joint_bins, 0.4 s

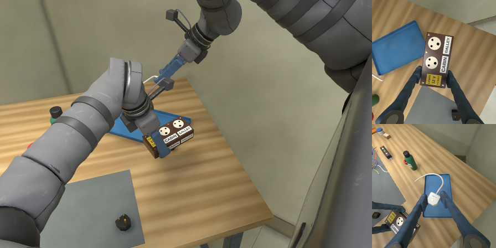R joints 129 -17 135 119 91 73 37, 568 -353 221, 61 18 -77, 31 -95 2, 35. L joints 73 0 -79 83 -133 93 118, 484 -200 119, 2 -35 -93, -91 38 -16, 64. Camera 124 215 624, 42 -65 -63, -84 -54 0

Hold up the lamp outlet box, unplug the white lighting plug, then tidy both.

113 128 128 108 135 113 179 52 132 135 113 125 150 132 61 112
